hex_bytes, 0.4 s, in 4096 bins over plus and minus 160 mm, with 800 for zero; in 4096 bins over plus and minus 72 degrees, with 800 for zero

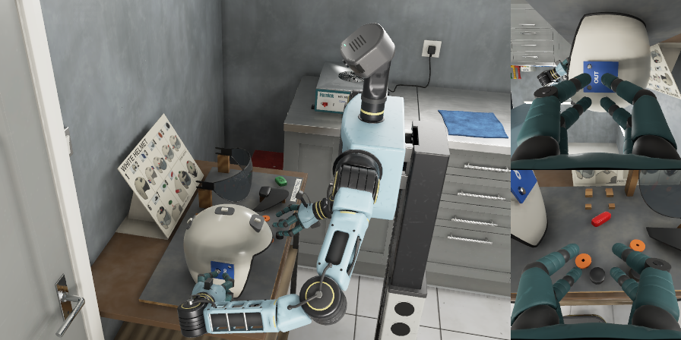R 94 1117 1497, -84 50 19, 22 0 97, 40, tips 19 -28 131, 19 28 131, -19 28 131, -19 -28 131. L -89 1032 1118, 21 34 92, -97 0 22, 11, tips 19 14 131, 19 -14 131, -19 -14 131, -19 14 131. Base. Camera 1189, 0 52 85, 100 -1 0

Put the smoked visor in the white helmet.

8057F67F8800800800A358008008008008008008008008008008008007DF8D28577F47FE7FAE5580080080080080080080080080080080080070E8827F9
